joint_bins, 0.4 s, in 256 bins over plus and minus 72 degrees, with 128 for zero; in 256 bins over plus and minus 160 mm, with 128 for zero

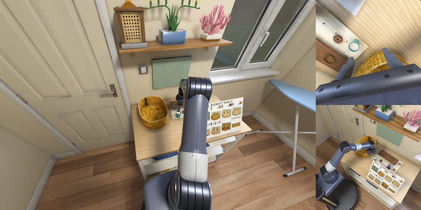R joints 22 54 59 2 68 102, 595 -204 193, 0 3 -100, -82 57 2, 74. Torso joints 579. Base. Head -14 43. Camera 22 132 810, 71 -18 -68, -25 -97 0

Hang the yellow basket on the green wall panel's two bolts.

116 151 92 127 138 198 172 128 128 128 128 128 128
